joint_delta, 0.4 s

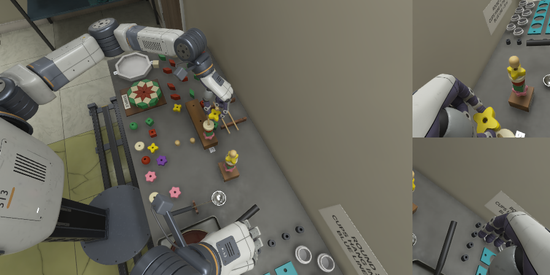R joints 101 52 -81 107 -104 78 -136, 575 -199 278, 0 0 -100, 98 20 0, 70, tips 15 5 124, 21 89 126, 4 90 126, -12 90 121, -28 92 108. L joints 84 46 -72 86 94 -65 10, 627 168 211, -14 -22 -97, -84 54 0, 14, tips 15 -25 124, 16 -64 126, 7 -44 65, -10 -42 58, -22 -41 53. Torso joints 662. Camera 536 -194 773, 7 44 -89, 98 -18 -1

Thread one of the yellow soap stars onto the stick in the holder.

R500500500499500500499501t500500501i500500500m500500500r500500500l500500500 L482534502557488518527486t501495499i501506499m500500500r500501501l500500500
